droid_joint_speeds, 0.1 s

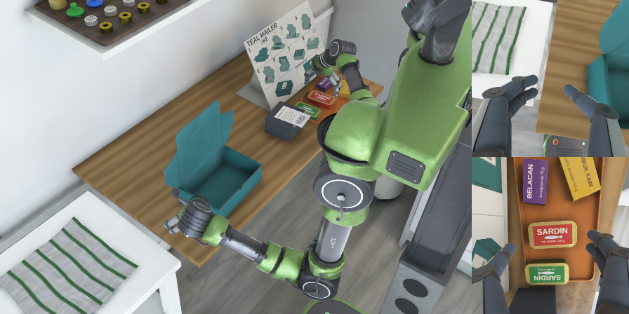R joints 42 20 87 23 -72 127, 533 -596 964, 3 -21 -98, -99 -11 0, 112, tips 0 -65 145, 12 64 146, -12 65 146. L joints 18 -4 116 49 -89 67, 546 257 998, 62 0 -78, 0 -100 0, 40, tips 0 29 146, 12 -28 147, -12 -27 147. Torso joints 716. Base. Camera -154 925 2221, 41 -57 -71, -81 -59 0

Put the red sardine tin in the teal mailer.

[0.06, -0.04, -0.35, 0.03, 0.36, -0.13, 0.11, 0.000, 0.000, 0.000, 0.000, -0.010, 0.002, 0.000, -0.010, 0.002, 0.00, 0.00, 0.00, 0.00, 0.00, 0.00, 0.68, 0.000, 0.000, 0.000, 0.000, 0.000, 0.000, 0.000, 0.000, 0.000, -0.001, 0.000, 0.000, 0.00]
